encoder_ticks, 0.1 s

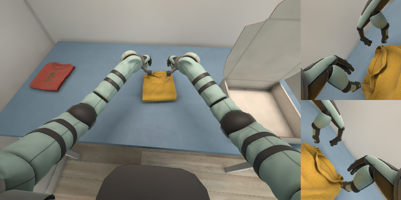R joints 55 11 -25 58 32 -54 30, 687 -52 60, 25 9 -97, 91 31 26, 31, tips 12 18 105, 18 61 106, 3 61 106. L joints 52 12 -23 63 31 -56 32, 683 75 59, 25 -8 -97, -93 27 -26, 32, tips 12 -17 105, 18 -61 105, 3 -62 105. Torso joints 258. Base. Head 5 50. Camera 127 7 572, 55 6 -83, 9 -100 -1
2671,2174,1766,2713,2416,1438,2387,31,12,18,105,18,61,106,3,61,106,2640,2189,1791,2759,2403,1406,2408,32,12,-17,105,18,-61,105,3,-62,105,258,0,0,2048,2105,2617

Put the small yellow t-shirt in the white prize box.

2674,2178,1775,2735,2437,1395,2394,36,13,15,105,18,64,106,3,64,106,2641,2192,1798,2783,2415,1366,2417,35,12,-15,105,18,-63,105,3,-64,105,258,0,0,2048,2107,2616
